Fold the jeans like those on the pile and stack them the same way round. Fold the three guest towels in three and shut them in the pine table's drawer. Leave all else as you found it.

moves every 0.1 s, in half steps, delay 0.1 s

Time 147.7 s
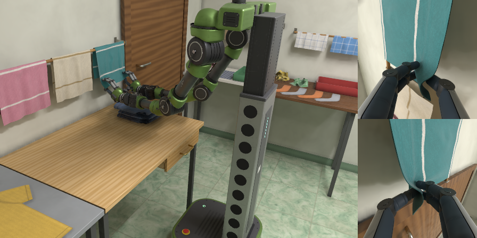C524 R414649758434439545550420466000t500496641i512505644m488505644e539652696 L391648713429440537446580528000t500505645i512496647m488496646e494647623

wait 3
R504492495 L507492496
R510488493 L512488494
R517478489499500498500 L520480490
R525470487 L525472487
R534460482 L532462483
R540454477499500498500 L539454480499500498500
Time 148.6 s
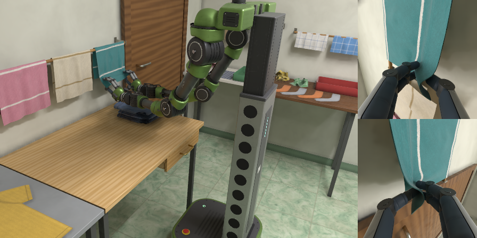C524 R416646757434440545550420466000t500496641i512505644m488505644e542654695 L393646712429440537446580528000t500505645i512496647m488496646e497649621

R545444474 L546446476
R551438471499500498500 L551440473
R552432471 L553434472
R552430471499500498500 L553432472499500498500
R551428471 L551430473
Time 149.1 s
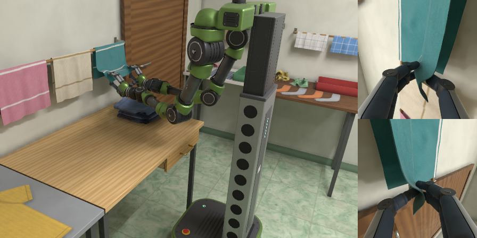C524 R424636752433441546549419467000t500496641i512505644m488505644e552658691 L401636707429441537447580527000t500505645i512496647m488496646e504654614

R549426472499500498500 L550428474
R547426473 L548428475
R547426473 L548426475500500500500
R545424474 L546424476
R545424474500500500500 L546422476
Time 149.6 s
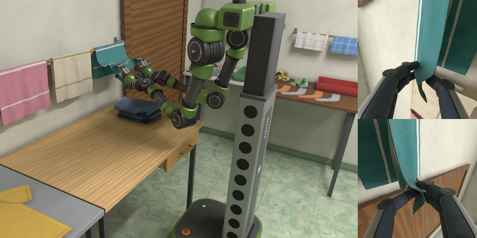C524 R434622747433443546547418468000t500496641i512505644m488505644e559660688 L411622703428442537448581527000t500505645i512496647m488496646e510657608

R544422477 L544422477500500500500
R543422478499500498500 L544422477
R543422478 L543422478499500498500
R540420477 L543422478
R540420477 L542422476
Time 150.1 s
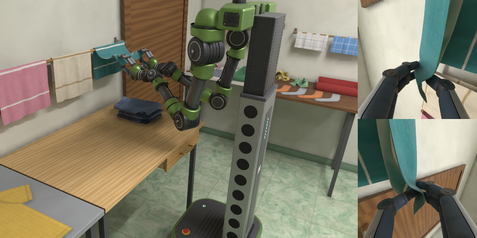C524 R442607743432444547547417468000t500496641i512505644m488505644e563661687 L420607698427442538449582527000t500505645i512496647m488496646e513658606

R540420477 L540420477
R541420479 L541420479
R539418480 L539420480
R539418480 L539420480
R538418478 L539418480
